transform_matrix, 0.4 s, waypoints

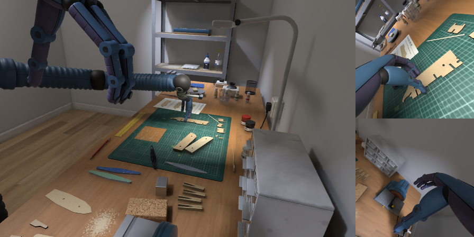R 854 -118 417, 0 0 -100, 100 0 0, 116, tips 15 -27 139, 23 111 142, 6 111 142, -11 111 137. L 826 735 18, 0 -3 -100, 2 -100 3, 40, tips 15 -15 144, 24 -69 142, 6 -69 142, -8 -31 71. Camera 1058 -362 499, -23 89 -40, 96 27 4
right matrix: 0.000 1.000 -0.003 0.854 1.000 0.000 -0.002 -0.118 -0.002 -0.003 -1.000 0.417; gripper: 0.116; thumb: 0.015 -0.027 0.139; index: 0.023 0.111 0.142; middle: 0.006 0.111 0.142; ring: -0.011 0.111 0.137
left matrix: 1.000 0.025 0.004 0.826 0.025 -0.999 -0.026 0.735 0.003 0.026 -1.000 0.018; gripper: 0.040; thumb: 0.015 -0.015 0.144; index: 0.024 -0.069 0.142; middle: 0.006 -0.069 0.142; ring: -0.008 -0.031 0.071

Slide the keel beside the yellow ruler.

right matrix: 0.000 1.000 -0.001 0.853 1.000 0.000 -0.002 -0.118 -0.002 -0.001 -1.000 0.417
left matrix: 1.000 0.014 -0.007 0.813 0.014 -1.000 -0.027 0.741 -0.008 0.027 -1.000 0.018; gripper: 0.017; thumb: 0.015 -0.021 0.145; index: 0.023 -0.065 0.141; middle: 0.006 -0.065 0.141; ring: -0.008 -0.032 0.064
